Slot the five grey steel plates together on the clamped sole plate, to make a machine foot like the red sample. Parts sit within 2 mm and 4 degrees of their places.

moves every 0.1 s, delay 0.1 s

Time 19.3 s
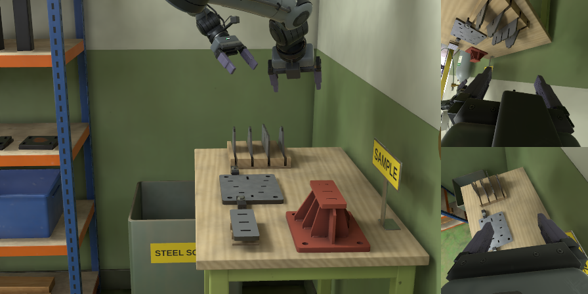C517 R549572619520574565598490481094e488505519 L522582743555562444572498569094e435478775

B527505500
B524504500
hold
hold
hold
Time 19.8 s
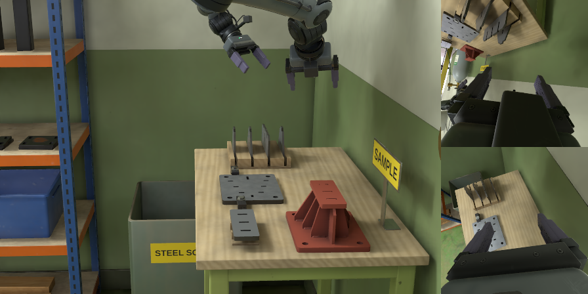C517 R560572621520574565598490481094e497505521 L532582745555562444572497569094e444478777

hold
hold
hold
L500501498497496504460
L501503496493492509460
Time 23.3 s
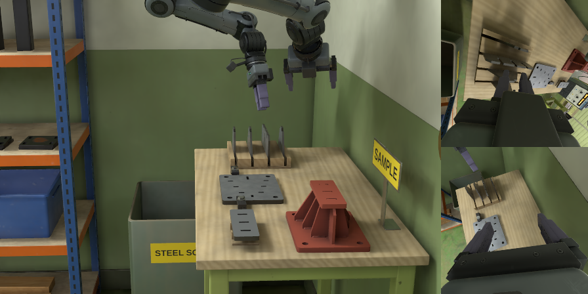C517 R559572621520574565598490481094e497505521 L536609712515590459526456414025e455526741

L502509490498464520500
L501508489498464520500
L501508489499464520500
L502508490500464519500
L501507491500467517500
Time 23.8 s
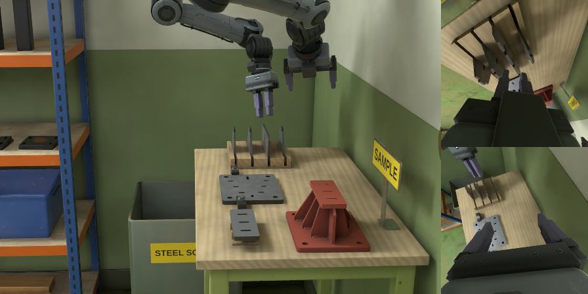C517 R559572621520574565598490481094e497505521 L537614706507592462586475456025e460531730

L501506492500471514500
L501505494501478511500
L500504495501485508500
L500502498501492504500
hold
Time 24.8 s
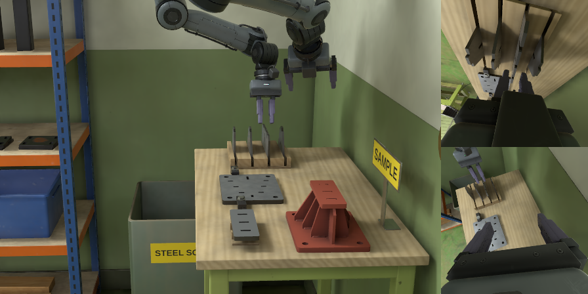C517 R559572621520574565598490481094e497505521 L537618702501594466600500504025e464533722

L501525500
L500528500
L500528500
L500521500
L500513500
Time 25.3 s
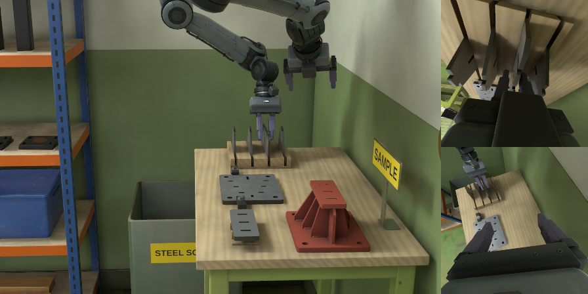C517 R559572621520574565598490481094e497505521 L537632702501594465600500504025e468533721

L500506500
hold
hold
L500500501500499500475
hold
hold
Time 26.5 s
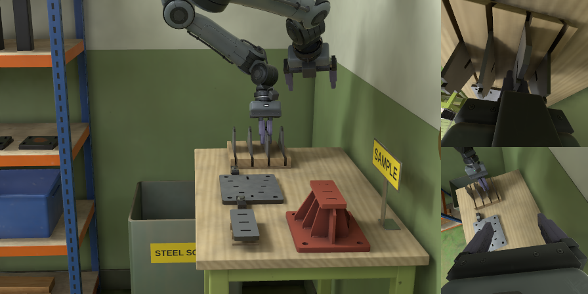C517 R559572621520574565598490481094e497505521 L537635702502594466600500505010e470532720

L500486499
L501472498
L501461495
L501461483
L502469467
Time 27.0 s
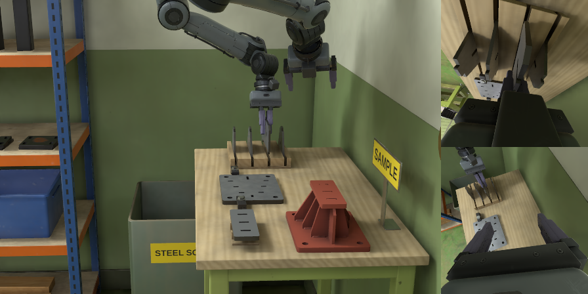C517 R559572621520574565598490481094e497505521 L537622700502594466600500505010e463534719

L504481454
L504491449
L501495448e495507467
L497496449e491506466
L492497449e486505468
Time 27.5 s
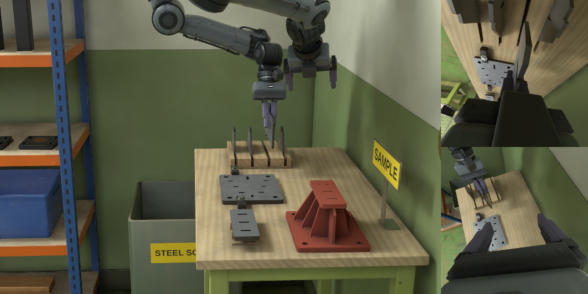C517 R559572621520574565598490481094e497505521 L538615675502594466600500505010e461538704

L487498451e482504471
L482499452499501500500e480502479
L480500453
L479500455
L479501457
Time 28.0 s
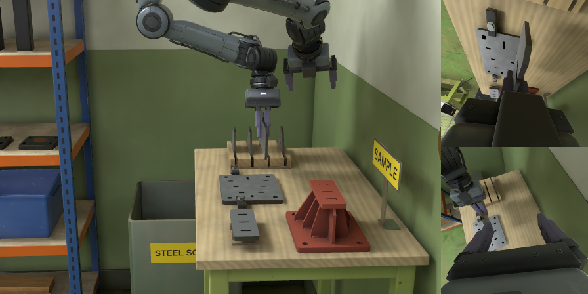C517 R559572621520574565598490481094e497505521 L529615648501594465600500504010e451539693

L483504465
L488506474
L492508484
L495509492
L499505498
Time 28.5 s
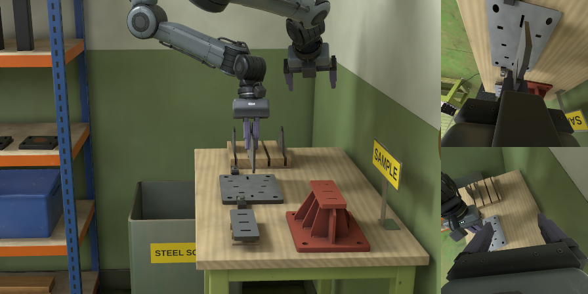C517 R559572621520574565598490481094e497505521 L522618633501594465600500504010e448539692

L501501500
hold
hold
hold
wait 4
L500503501
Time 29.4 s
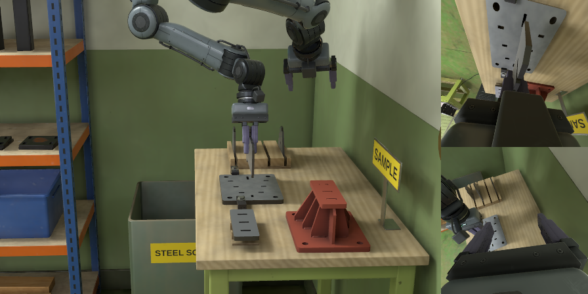C517 R559572621520574565598490481094e497505521 L521620633501594465600500504010e449539692

L500508501
L500513501
L500516500e510500504
L500516500
L500514501
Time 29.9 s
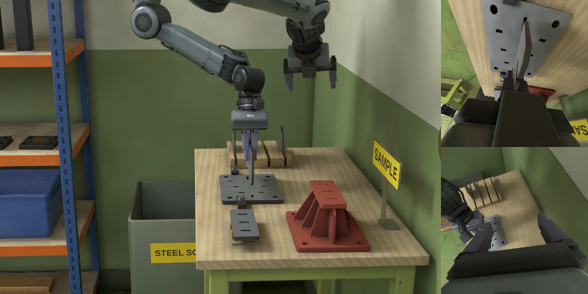C517 R559572621520574565598490481094e497505521 L521627633501594465600500504010e452539693

L500510500
L500507500
L501504500
L500502500
L500501500
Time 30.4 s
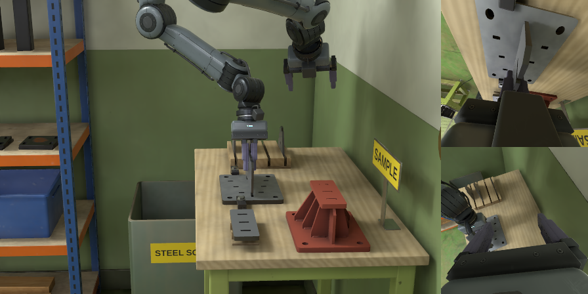C517 R559572621520574565598490481094e497505521 L521633633501594465600500504010e455538693

hold
L501500500
L502500500500500500500
hold
L502500501
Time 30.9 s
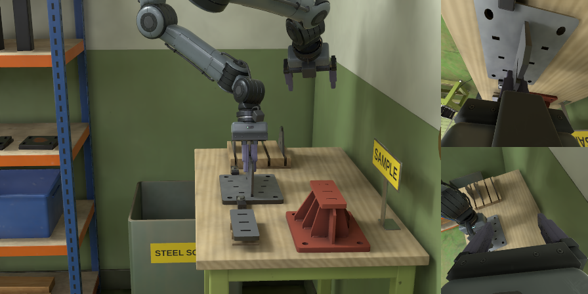C517 R559572621520574565598490481094e497505521 L521634633501594465600501504010e455538693

L502499500
L502499500
hold
L502500501
L501501501
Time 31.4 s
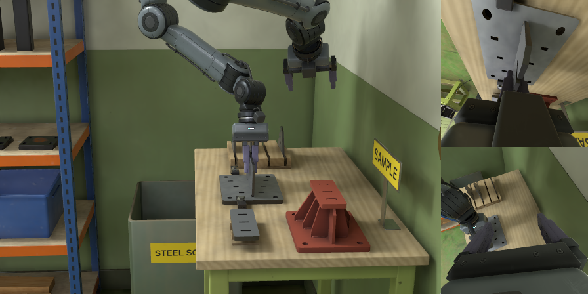C517 R558572621520574565598490481094e497505521 L522634633501594465600501504010e456538692

L501501500
L500501500
L499501500
L499501500
L500501500
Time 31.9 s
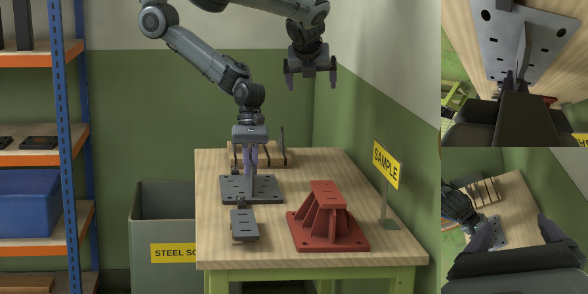C517 R559572621520574565598490481094e497505521 L521636633501594465600500504010e457538692

L500500501
hold
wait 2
L500502500500500500515
hold
hold
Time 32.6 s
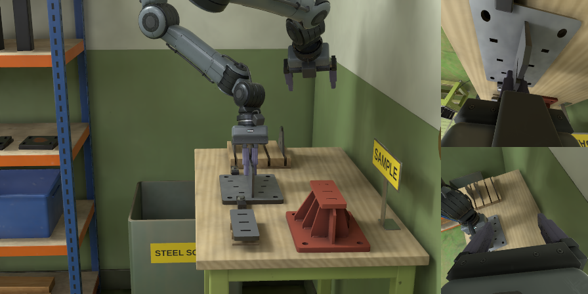C517 R559572621520574565598490481094e497505521 L521636633501594465600500504010e457538692

hold
hold
hold
L500499500
L500494500
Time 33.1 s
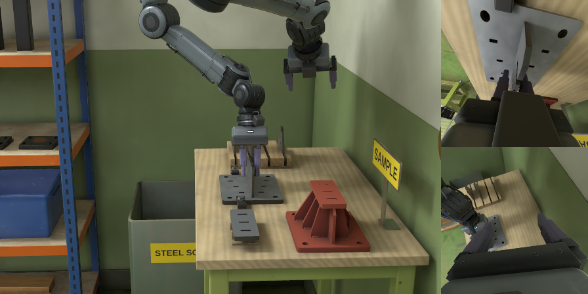C517 R559572621520574565598490481094e497505521 L521636633501594465600500504025e457538692

L500486500
L499474500
L499465502e484502504
L499461511502500500500e482501503
L498464522505500500500e476500497
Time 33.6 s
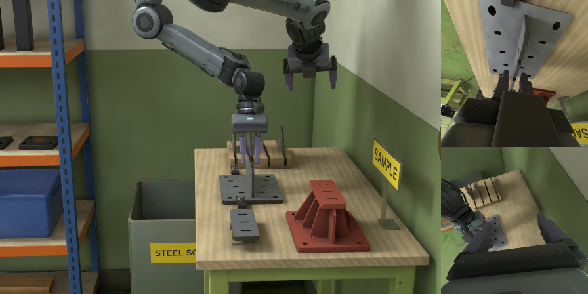C517 R559572621520574565598490481094e497505521 L521626633501594465600500504025e451539694

L495477537509500501500
L493491548513500501500
L494498555514500501500
L493500555513500501500
L493500554513500501500
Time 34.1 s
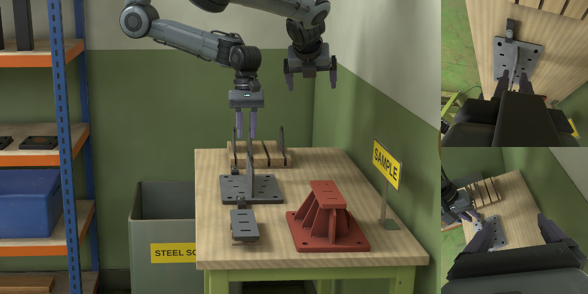C517 R559572621520574565598490481094e497505521 L519615657501599485600500505025e440538701

L493500554514500501500e496497529
L493499554514500501500e498495531
L493499555513500501500e498494531
L493499554513500501500
L494499553513500501500
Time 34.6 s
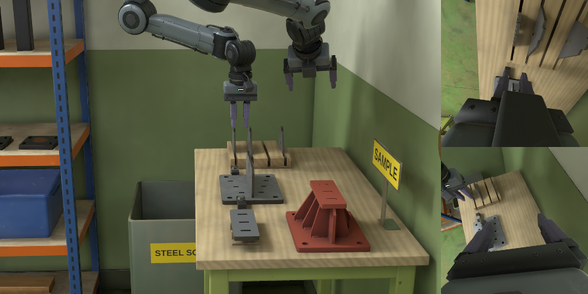C517 R559572621520574565598490481094e497505521 L515615687499600510600500505025e438535718

L494499550513500501500
L494500545512500501500
L496502533509500500500
L498504521506500500500
L499506512
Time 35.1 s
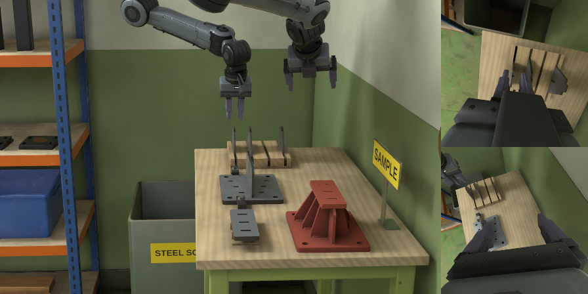C517 R559572621520574565598490481094e497505521 L512615710499595530600500504025e439531731

L499507507
hold
hold
L500500500
hold
L500501500
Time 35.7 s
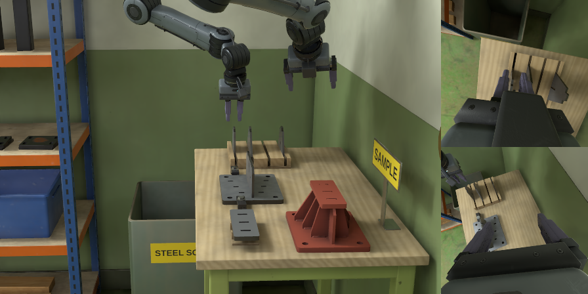C517 R559572621520574565598490481094e497505521 L512617713498595531600500504025e440530733

L500505500
L500510500
L500518500
L501526499
L500529499
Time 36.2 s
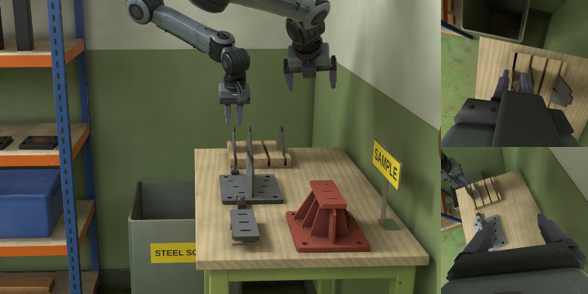C517 R559572621520574565598490481094e497505521 L512623713498595532600500505025e445530734

L500527499
L500521499
L501513499
L500506500
hold
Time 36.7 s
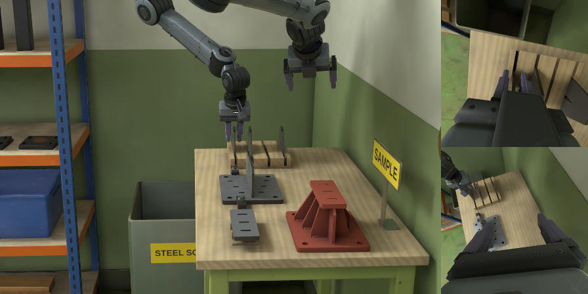C517 R559572621520574565598490481094e497505521 L512634713498595532600500505025e450531732

hold
L500500500500500500475
hold
hold
hold
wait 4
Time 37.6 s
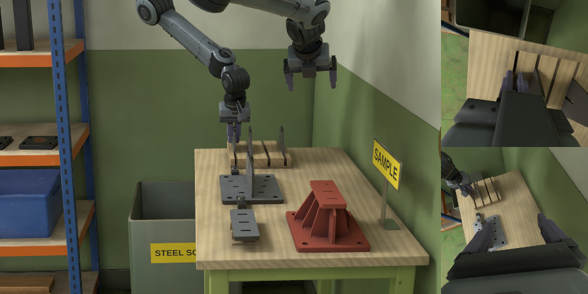C517 R559572621520574565598490481094e497505521 L512635713498595531600500504010e450531732

hold
hold
L500493499
L500485499
L500471500
L500459499
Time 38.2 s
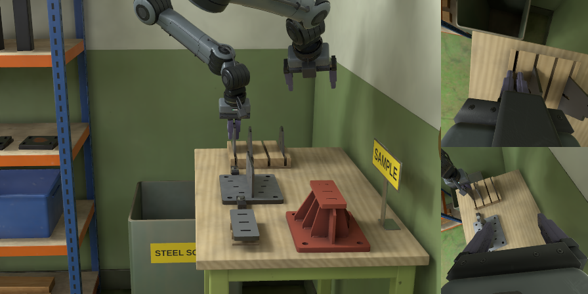C517 R559572621520574565598490481094e497505521 L512628712499595531600500504010e446530733

L502453494500501500500
L504455486500504500500
L507467473500513500500
L510480460500523500500
L513490453501528500500
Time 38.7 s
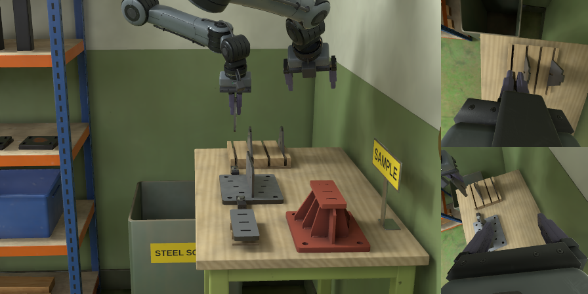C517 R559572621520574565598490481094e497505521 L514609703503595531599500490010e439531730

L514495449500528500500
L513498446499527500500
L512498445499527501500
L512497446499527501500e538502483
L513497445499528500500e539501481
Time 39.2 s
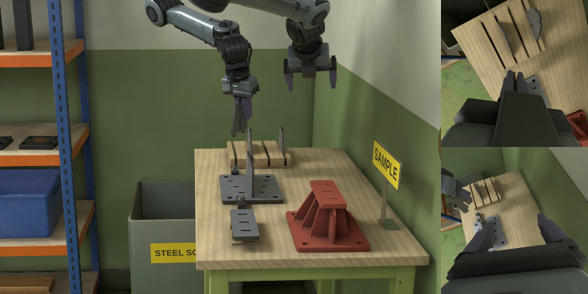C517 R559572621520574565598490481094e497505521 L521607675519595526581500441010e457532729

L513497447499527500500e535500479
L511497446499527501500
L512496445499527501500
L512497446500527500500
L511498448500527500500
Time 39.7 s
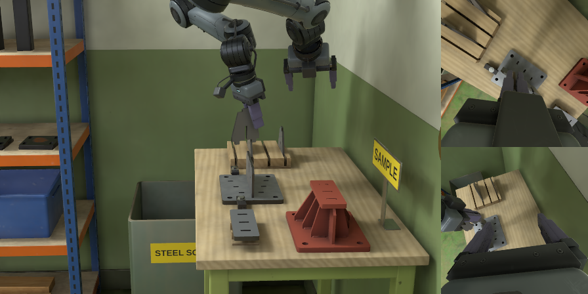C517 R559572621520574565598490481094e497505521 L528605642530595512535500406010e481530714

L510498453499526501500e530490473
L507500465499520501500
L504502477500512500500
L501506486500506500500
L501507492
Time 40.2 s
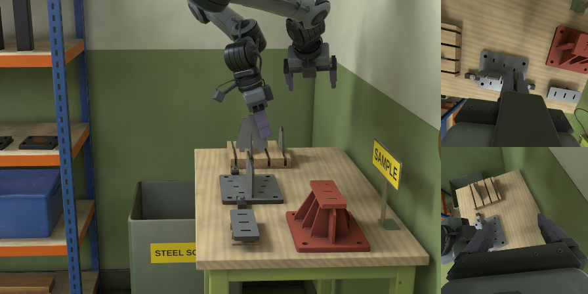C517 R559572621520574565598490481094e497505521 L531607625532595502504501400010e492526703

L501506496
L500503499
L500501500
hold
hold
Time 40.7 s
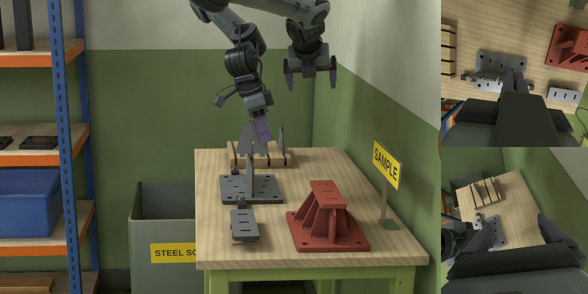C517 R559572621520574565598490481094e497505521 L532609624532595502504500400010e493526702

hold
L500504501499499501500
L500509502
L499513502
L500516500
L500518499
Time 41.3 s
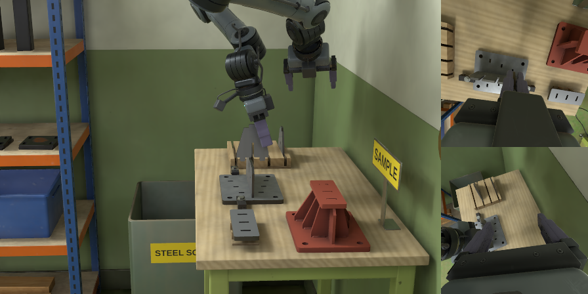C517 R559572621520574565598490481094e497505521 L531614624531595501505500400010e493526701

L500519499
L500520500
L500521501e503498491
L499520501
L500518501
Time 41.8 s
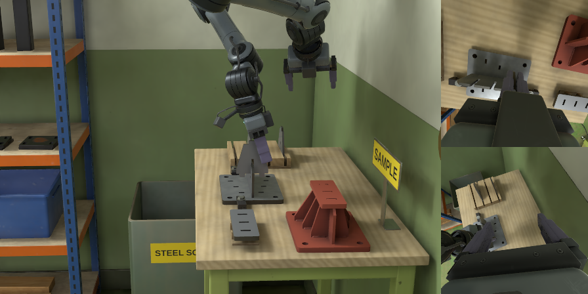C517 R559572621520574565598490481094e497505521 L532624624531595501505499400010e494526697

L499516501
L499515501
L500511501
L500508501
L500506501
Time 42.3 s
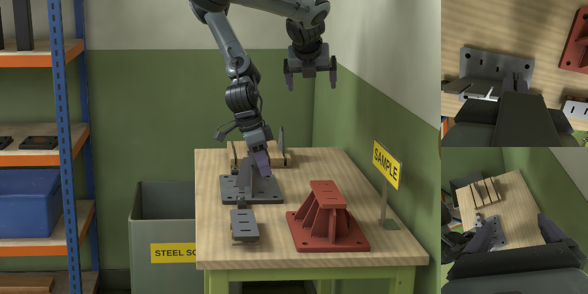C517 R559572621520574565598490481094e497505521 L532633624531595501505499400010e493526691

L500505501
L500504501
L500504501
L500504501
L500504501
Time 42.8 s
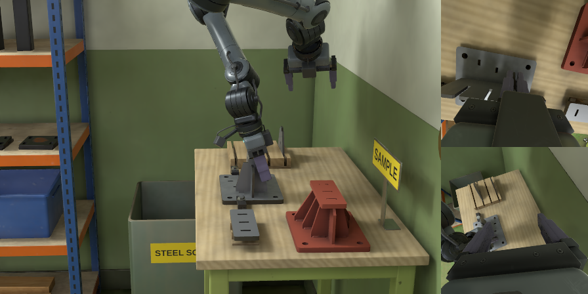C517 R559572621520574565598490481094e497505521 L532636624531595501505499400010e492526689

hold
hold
L500499500
hold
hold
hold
L500500500500500500515
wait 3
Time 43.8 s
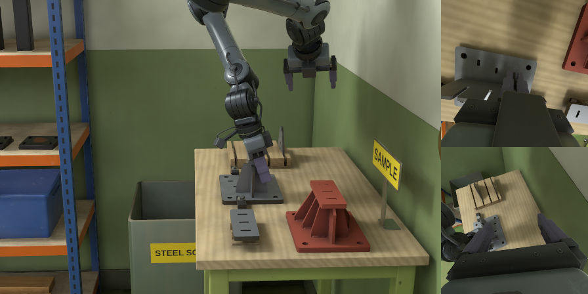C517 R559572621520574565598490481094e497505521 L532636624531595501505499400019e492526688

hold
L500495500
L500489501
L500476501
L500463501
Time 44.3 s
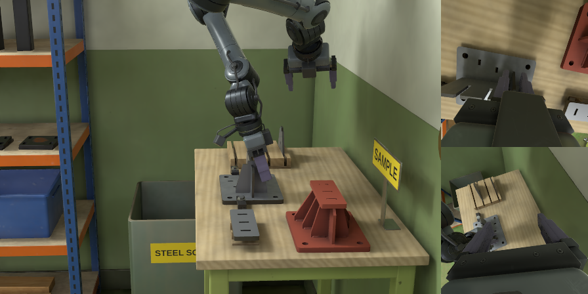C517 R559572621520574565598490481094e497505521 L531634624531595501505499400025e492526691

L502457507500498500500e502498528
L504458516500494500500e498499529
L508471531500486499500
L510487545501477499500
L510497553501472500500
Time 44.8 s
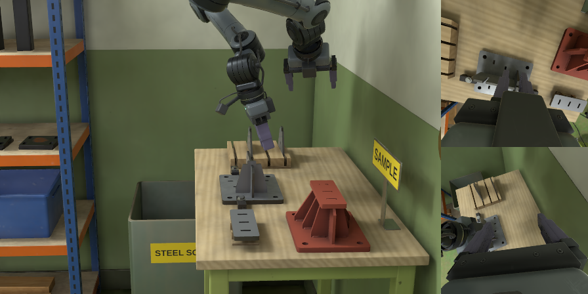C517 R559572621520574565598490481094e497505521 L534613634531595505520499402025e489527709

L510500555501472499500
L510501556501473499500e483503522
L511501556501473499500e484502519
L511501555501473499500e483503515
L509501555501473499500e482503512
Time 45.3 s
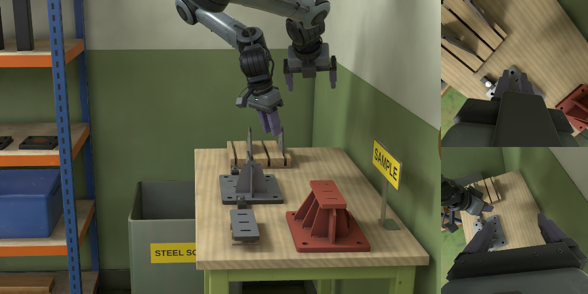C517 R559572621520574565598490481094e497505521 L540613664525594522566500425025e478529720

L510501554501473499500e484503508
L510501555501473500500e487503505
L510500554501473500500
L509500554502473500500
L508501550502474499500
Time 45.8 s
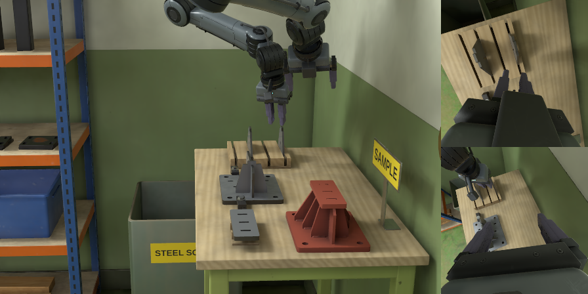C517 R559572621520574565598490481094e497505521 L545613695511594533595500468025e471531723

L508502545501475499500
L506503534501481500500
L504503522501488500500
L503505512501494500500
L502507508
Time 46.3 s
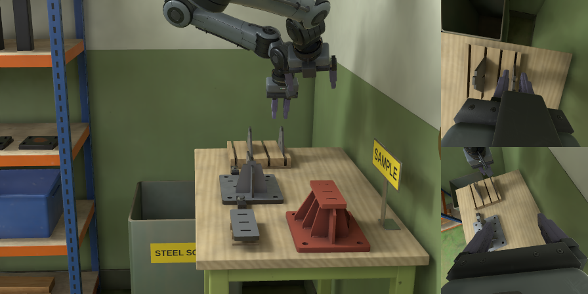C517 R559572621520574565598490481094e497505521 L548615713499593536600500502025e472531722

L501505504
L500502502
hold
hold
L501505499
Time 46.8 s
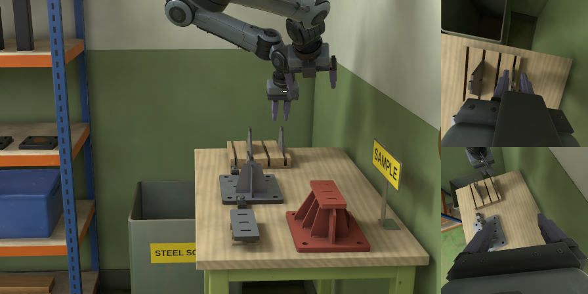C517 R559572621520574565598490481094e497505521 L549617715498593537600500504025e473531723

L501511499
L500519500
L499526500e514496496
L500529500
L501528499
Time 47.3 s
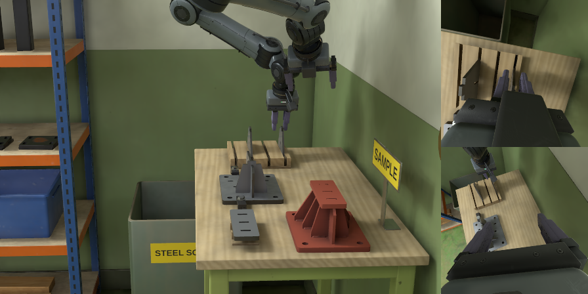C517 R559572621520574565598490481094e497505521 L549627715498593537600500504025e477530721

L500522499
L500514499
L500506501
hold
hold
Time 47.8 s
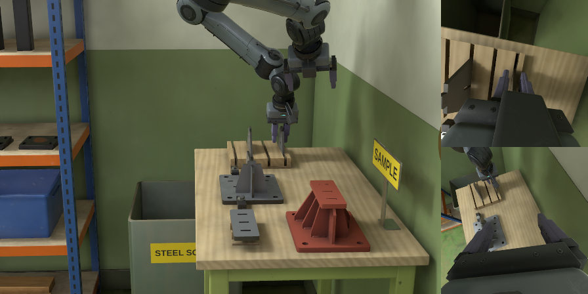C517 R559572621520574565598490481094e497505521 L549635715498593537600500504025e483529716

L500500500500500500475
hold
hold
hold
hold
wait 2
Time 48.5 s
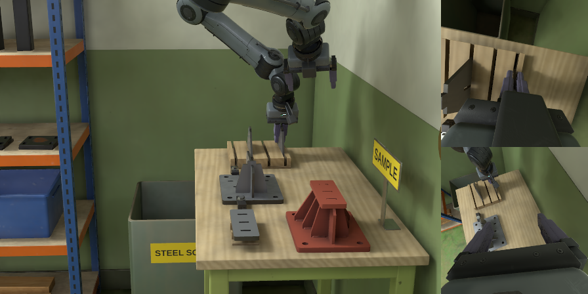C517 R559572621520574565598490481094e497505521 L549635715498593537600500504010e483529716

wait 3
L500494500
L500486500
L500472500
L500461499
L499455495
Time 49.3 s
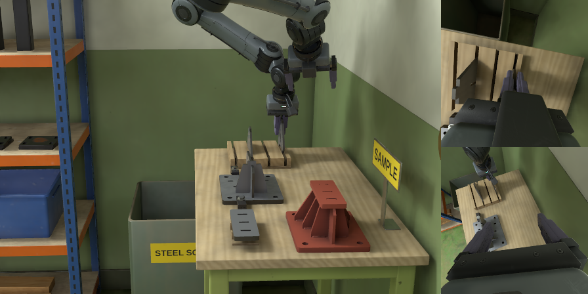C517 R559572621520574565598490481094e497505521 L549626715499593537600500504010e479529720

L498453489500502500500
L496464478500511500500
L494478468500522500500e492501504
L492489458500527500500
L492494454500528501500
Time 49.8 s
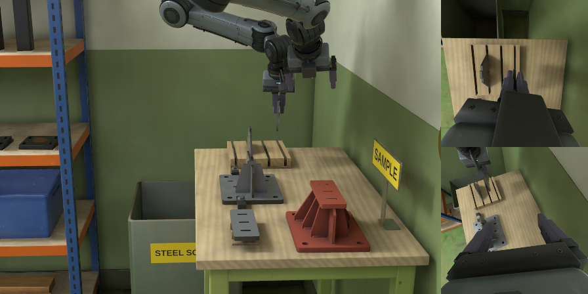C517 R558572621520574565598490481094e497505521 L547608703508593536598499481010e469532723

L490498450499528501500
L490498449499528500500
L490497451499528500500
L490497449499529500500
L490497449500529501500e522494495
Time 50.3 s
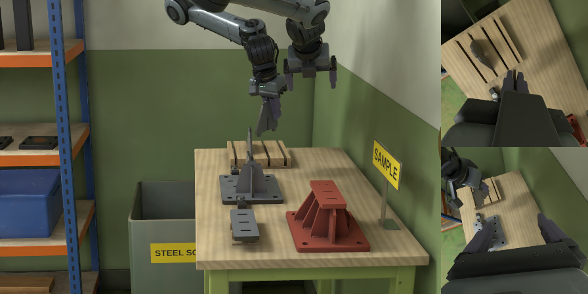C517 R559572621520574565598490481094e497505521 L540606674526593526570500429010e475529725

L489497449500528501500
L490496449499528501500
L489497450499528501500
L490498453499527500500
L491499459500525500500e523491486
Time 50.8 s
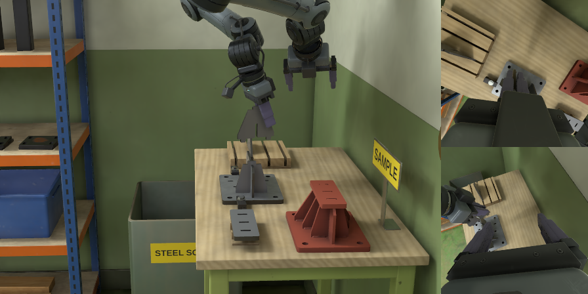C517 R559572621520574565598490481094e497505521 L534605646536593509524500403010e487525719

L492501470500519501500
L495502481499512501500
L496505488
L499507493500501500500
L499506496
